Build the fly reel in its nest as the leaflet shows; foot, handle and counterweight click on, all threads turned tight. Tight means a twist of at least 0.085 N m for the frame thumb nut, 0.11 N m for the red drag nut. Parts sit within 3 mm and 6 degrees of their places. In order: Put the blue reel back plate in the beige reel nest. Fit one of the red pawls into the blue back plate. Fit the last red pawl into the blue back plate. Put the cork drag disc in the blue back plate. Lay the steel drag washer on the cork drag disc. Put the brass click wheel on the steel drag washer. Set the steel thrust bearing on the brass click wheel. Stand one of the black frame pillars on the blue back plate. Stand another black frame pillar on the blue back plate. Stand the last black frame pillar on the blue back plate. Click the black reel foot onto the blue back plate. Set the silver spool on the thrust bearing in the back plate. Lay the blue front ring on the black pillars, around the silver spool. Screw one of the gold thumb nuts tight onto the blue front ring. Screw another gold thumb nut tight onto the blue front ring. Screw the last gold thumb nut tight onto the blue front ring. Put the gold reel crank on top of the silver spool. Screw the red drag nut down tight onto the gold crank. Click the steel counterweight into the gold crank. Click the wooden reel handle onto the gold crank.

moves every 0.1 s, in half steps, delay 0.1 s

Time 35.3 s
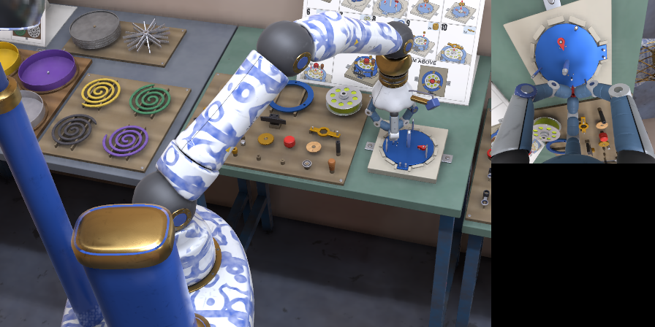C546 R545820573499600500411499454006t500489632i510505632m490505632e493718524

R504524498500500498500
R500512500
hold
hold
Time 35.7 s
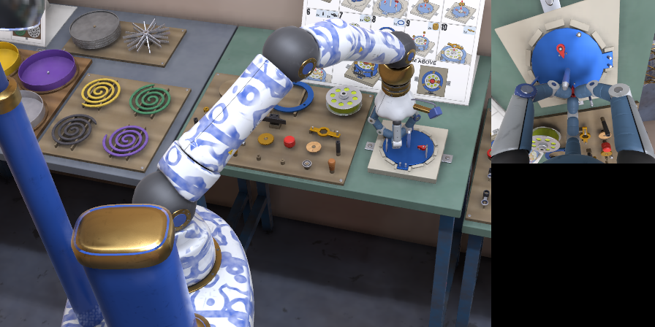C546 R547826573500600500411500454006t500489632i510505632m490505632e495722525

hold
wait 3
R498500502498492496500e500498496
R498500502499486492500
R498502502497484492500e503496492
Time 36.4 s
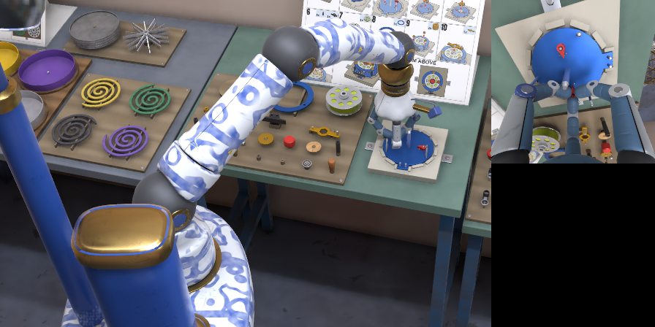C546 R547826573501600499412500452006t500489632i510505632m490505632e495721524

R498504502497486494500
R500508502498490496500
R498506502498492496500e504502496
R498508500
